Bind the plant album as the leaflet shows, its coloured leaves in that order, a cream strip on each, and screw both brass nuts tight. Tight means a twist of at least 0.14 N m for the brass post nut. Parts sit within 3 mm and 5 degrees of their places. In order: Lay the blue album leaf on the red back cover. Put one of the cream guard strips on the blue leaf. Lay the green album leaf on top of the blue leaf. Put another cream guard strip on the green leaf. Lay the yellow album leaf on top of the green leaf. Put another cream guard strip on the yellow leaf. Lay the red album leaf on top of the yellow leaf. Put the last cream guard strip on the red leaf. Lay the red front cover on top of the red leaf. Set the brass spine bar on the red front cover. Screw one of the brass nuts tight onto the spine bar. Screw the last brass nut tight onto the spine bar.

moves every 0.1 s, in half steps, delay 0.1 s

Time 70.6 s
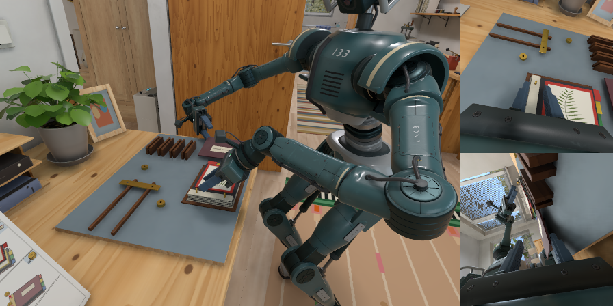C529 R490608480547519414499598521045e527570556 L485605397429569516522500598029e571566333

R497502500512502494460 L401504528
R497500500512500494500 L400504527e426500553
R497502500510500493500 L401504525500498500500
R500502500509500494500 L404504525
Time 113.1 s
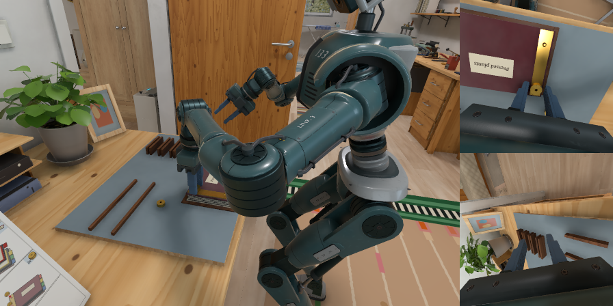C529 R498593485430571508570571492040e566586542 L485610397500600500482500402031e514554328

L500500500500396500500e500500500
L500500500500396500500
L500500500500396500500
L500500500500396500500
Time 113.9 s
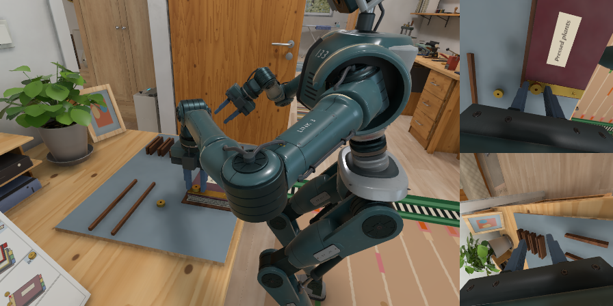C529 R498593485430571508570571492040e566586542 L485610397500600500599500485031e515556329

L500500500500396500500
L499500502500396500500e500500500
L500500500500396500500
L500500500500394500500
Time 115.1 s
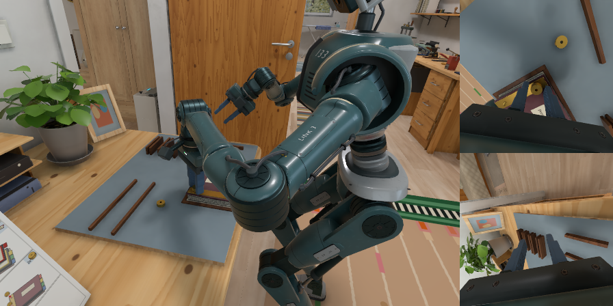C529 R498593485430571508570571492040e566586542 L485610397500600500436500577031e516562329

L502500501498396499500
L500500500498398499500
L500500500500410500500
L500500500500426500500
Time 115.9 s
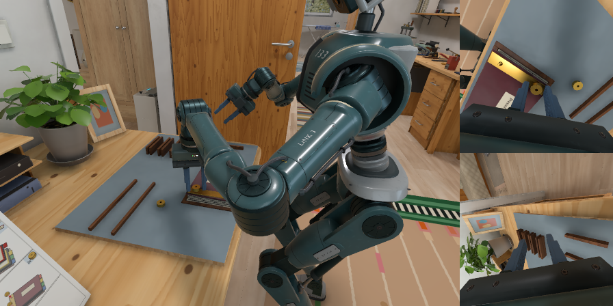C529 R498593485430571508570571492040e566587542 L485610397500600500401500483031e517565330

hold
L500500500500500500500
hold
hold
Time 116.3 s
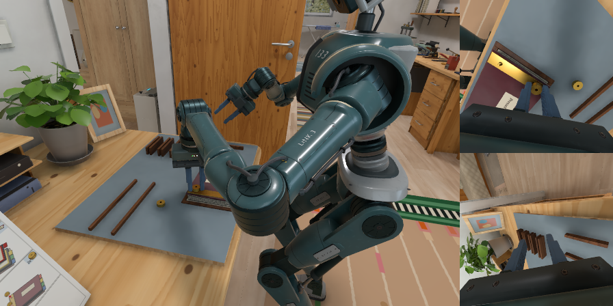C529 R498593485430571508570571492040e566587542 L485610397500600500401500483021e517565330

hold
L500500500500544500500
L500500500500588500500
L500500500500604500500
L500500500500604500500e496484495
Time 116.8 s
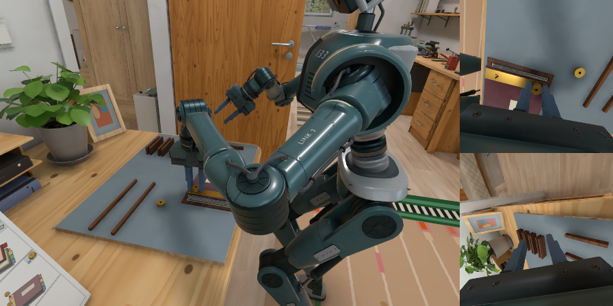C529 R498593485430571508570571492040e566587542 L485610397500600500403500526021e517564330

L500500500500604500500
L500500500500604500500
L500500500500604500500
L500500500500604500500
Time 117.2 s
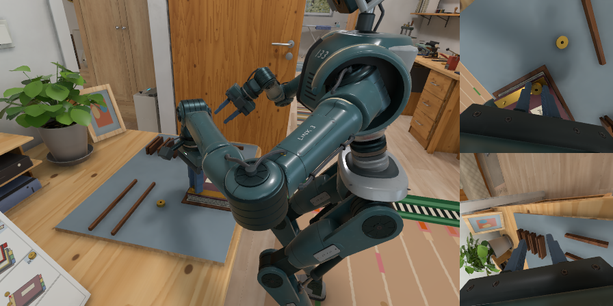C529 R498593485430571508570571492040e566587542 L485610397500600500452500587021e516561329

L500500500502606501500
L500500500502606501500
L500500500500604500500
L500500500500604500500
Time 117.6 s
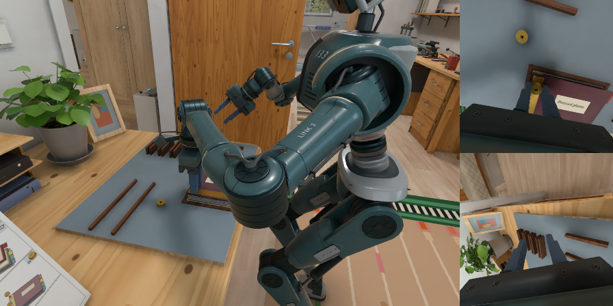C529 R498593485430571508570571492040e566587542 L485610397500600500530500595021e516560329

L500500500500604500500
L500500500500604500500
L500500500500604500500
L500500500500604500500
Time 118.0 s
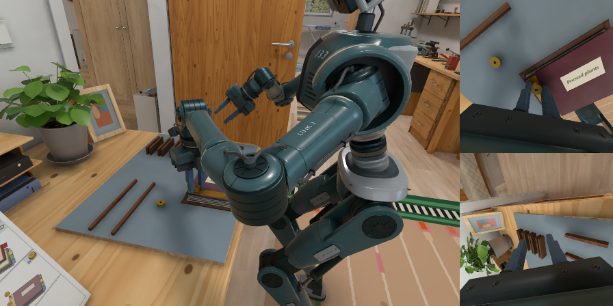C529 R498593485430571508570571492040e566587542 L485610397500600500589500545020e515558329

L500500500500604500500e497486498
L500500500500604500500
L500500500500606500500
L500500500500606500500
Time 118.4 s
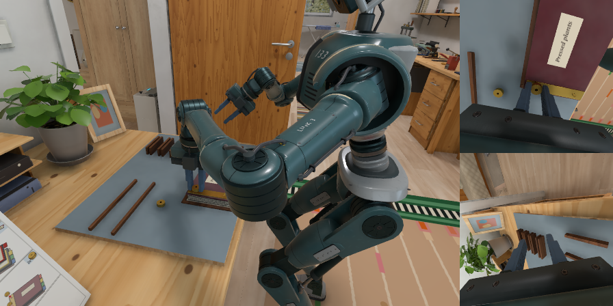C529 R498593485430571508570571492040e566587542 L485610397500600500595500468020e515556328

L500500500500604500500
L500500500500604500500
L500500500500604500500
L500500500500604500500
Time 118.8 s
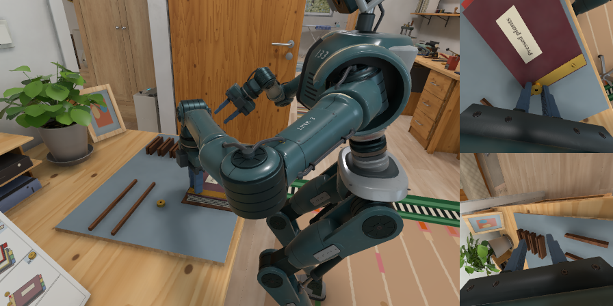C529 R498593485430571508570571492040e566587542 L485610397500600500542500409020e515555328

L500500500500604500500
L500500500500604500500
L500500500500604500500
L500500500500602500500
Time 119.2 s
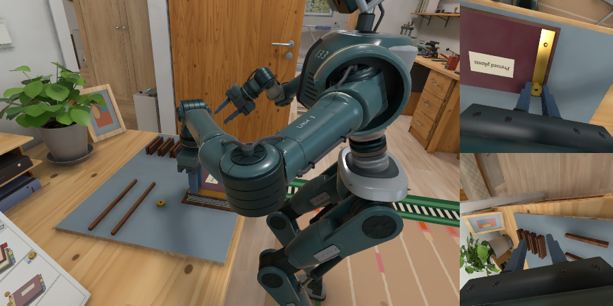C529 R498593485430571508570571492040e566587542 L485610397500600500465500406020e514554328

L500500500500592500500
L500500500500574500511e498490499
L500500500500544500500
hold
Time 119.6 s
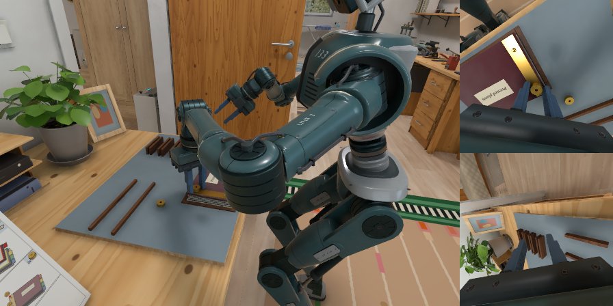C529 R498592485430571508570571492040e566587542 L485610397500600500417500445031e514553328

hold
hold
hold
L500500500500456500500
L500500500500410500500
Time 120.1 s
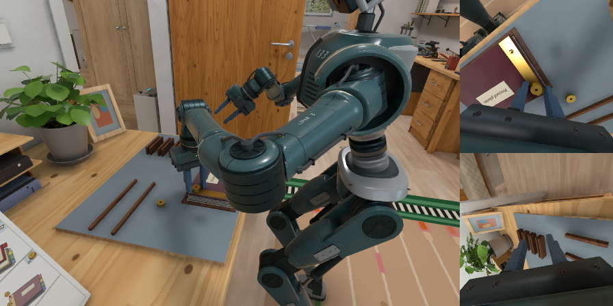C529 R498593485430571508570571492040e566586542 L485610397500600500418500443031e514552328

L500500500500396500500
L500500500500396500500
L500500500500396500500
L500500500500396500500
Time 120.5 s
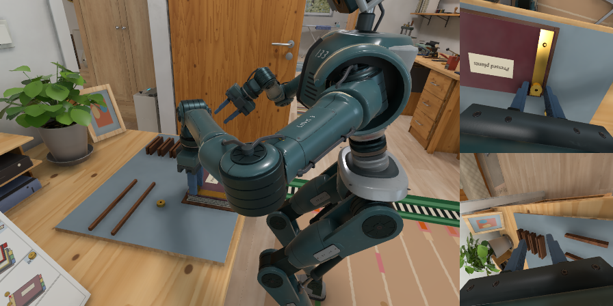C529 R498593485430571508570571492040e566586542 L485610397500600500482500402032e514554328

L500500500500396500500
L500500500500396500500e501500498
L500500500500396500500
L500500500500396500500
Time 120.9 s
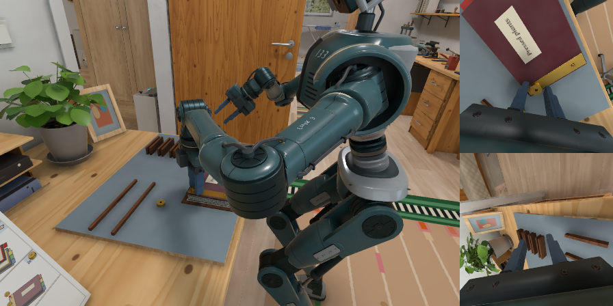C529 R498592485430571508570571492040e566586542 L485610397500600500558500419032e515555328

L500500500500396500500
L500500500500396500500
L500500500500396500500
L500500500500396500500
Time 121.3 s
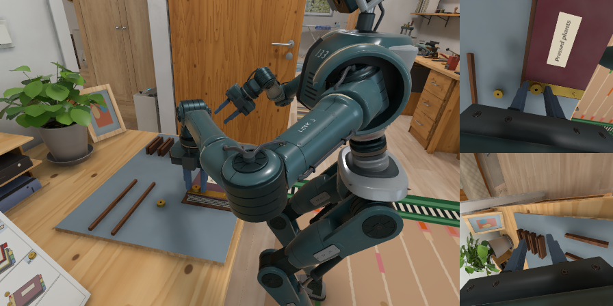C529 R498593485430571508570571492040e566586542 L485610397500600500599500485032e515556329

L500500500500394500500
L500500500500396500500
L500500500500396500500e501500498
L500502500500396500500
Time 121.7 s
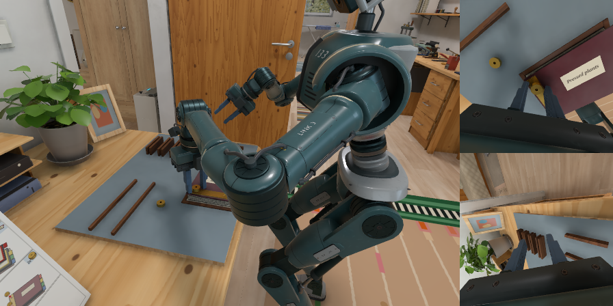C529 R498593485430571508570571492040e566586542 L485610397500600500579500561032e516558329

L500500500500396500500
L500500500500396500500
L500500500500396500500
L500500500498396499500
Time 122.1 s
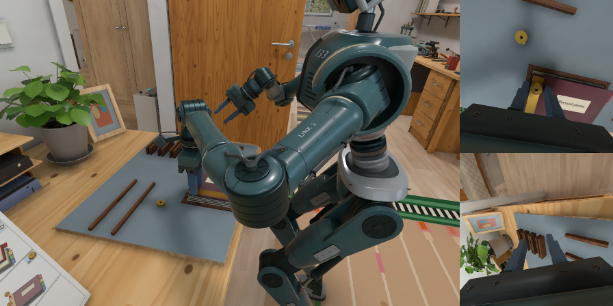C529 R498593485430571508570571492040e566586542 L485610397500600500512500599032e516559329

L500500500498396499500
L500500500500394500500
L500500500500394500500
L500500500500396500500
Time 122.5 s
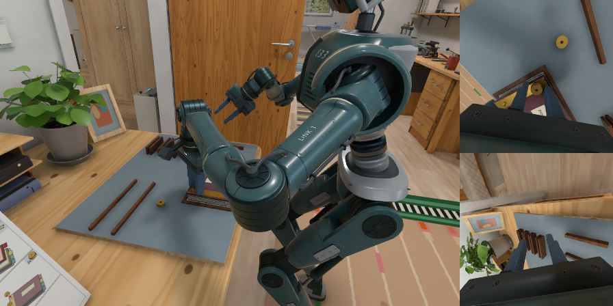C529 R498593485430571508570571492040e566586542 L485610397500600500436500577032e516562329

L500500500500396500500e500504503
L500500500500398500500
L500500500500410500500
L500500500500426500500
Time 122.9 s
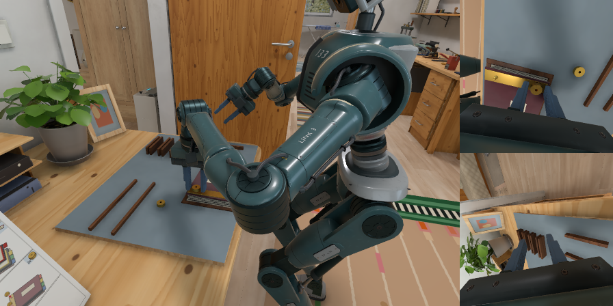C529 R498592485430571508570571492040e566586542 L485610397500600500401500510032e517563330

L500500500500458500500
L500500500500486500500
hold
L500500500500500500469
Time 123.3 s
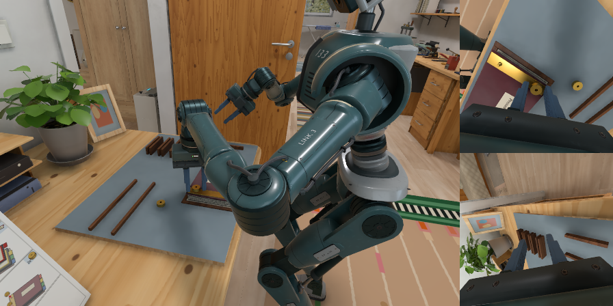C529 R498593485430571508570571492040e566586542 L485610397499600500401499483031e517564330

hold
hold
hold
hold
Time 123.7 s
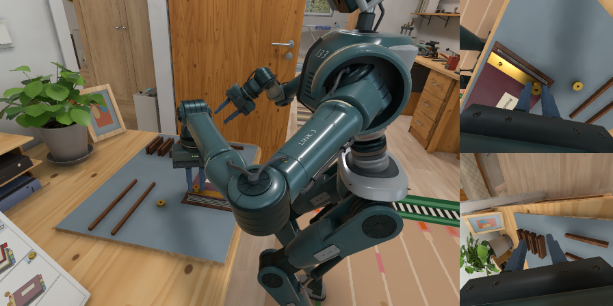C529 R498593485430571508570571492040e566586542 L485610397499600500401499483020e517564330

hold
L500500500500546500500
L500500500500590500500
L500500500500604500500
L500500500500604500500
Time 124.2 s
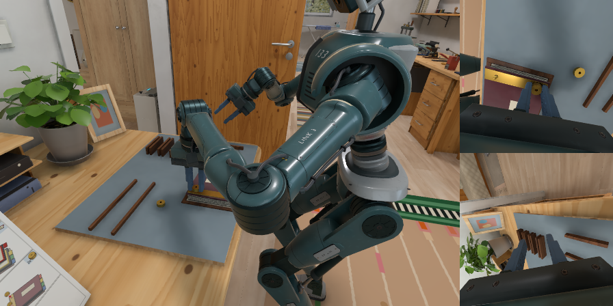C529 R498593485430571508570571492040e566586542 L485610397500600500404500526020e517563330

L500500500500604500500
L500500500500604500500
L500500500500604500500
L500500500500604500500
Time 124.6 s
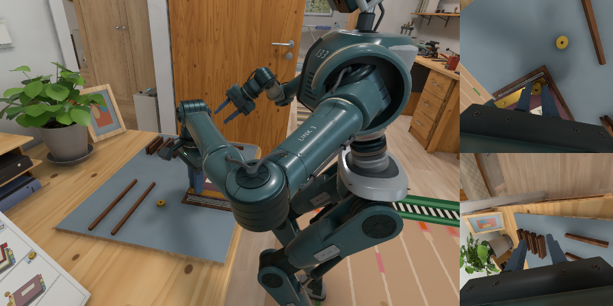C529 R498593485430571508570571492040e566586542 L485610397500600500452500588020e516562329

L500500500500606500500e496488499
L500500500500604500500
L500500500500604500500
L500500500500604500500
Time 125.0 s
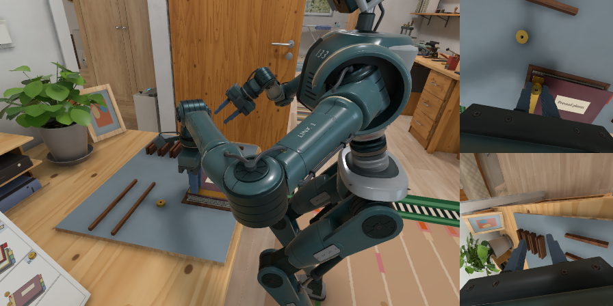C529 R498593485430571508570571492040e566586542 L485610397500600500529500596020e516559329

L500500500500604500500
L500500500502606501500
L501500498502606501500
L501500498500604500500
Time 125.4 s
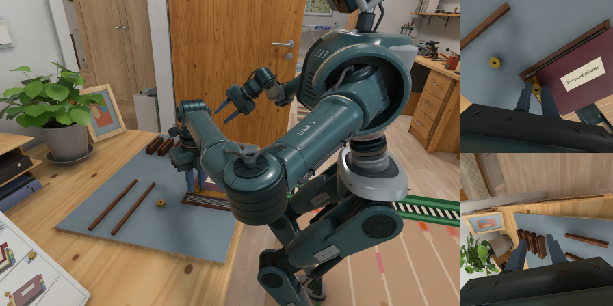C529 R498593485430571508570571492040e566586542 L485610397500600500589500545020e515558329

L500500500500604500500
L500500500500604500500e496486499
L500500500500604500500
L500500500500604500500
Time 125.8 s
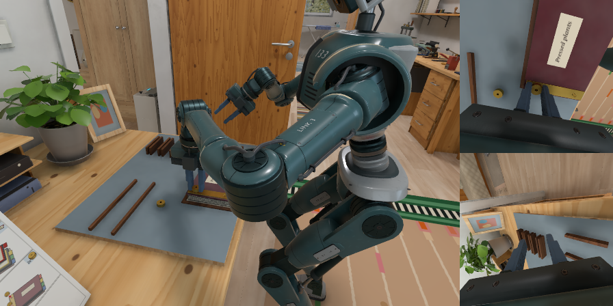C529 R498593485430571508570571492040e566586542 L485610397500600500594500467020e515556328

L500500500500604500500
L498500499500606500500
L498500499500606500500
L498500499500604500500
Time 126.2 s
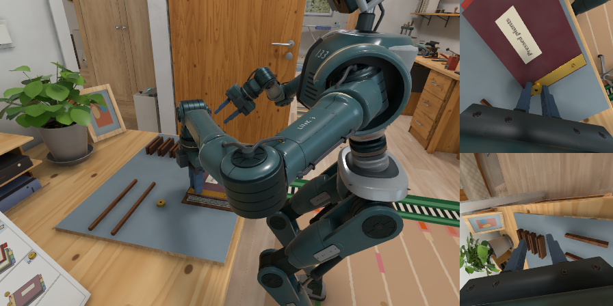C529 R498593485430571508570571492040e566586542 L485610397500600500542500409020e514555328

L498500499502604501500
L500500500502604501500
L500500500500604500500
L500500500500602500500
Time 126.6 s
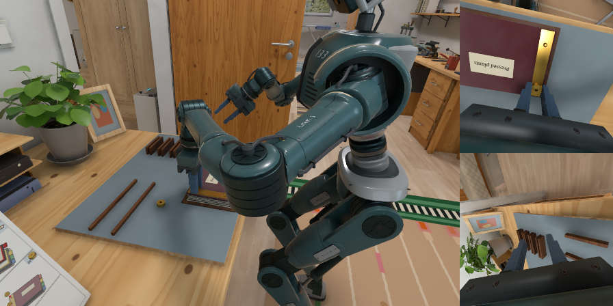C529 R498593485430571508570571492040e566586542 L485610397500600500464500407020e514554328

L500500500500592500500
L500500500500576500512
L500500500500544500500
hold
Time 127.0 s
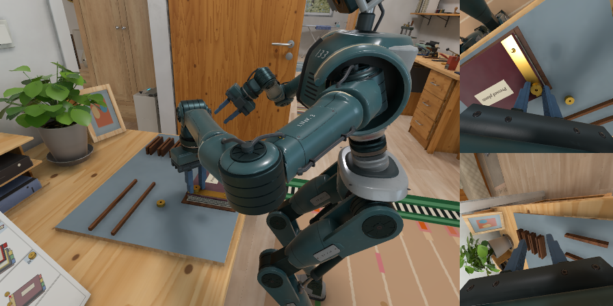C529 R498593485430571508570571492040e566586542 L485610397500600500416500446029e514553328

hold
hold
hold
L500500500500456500500e499498502
L500500500500410500500
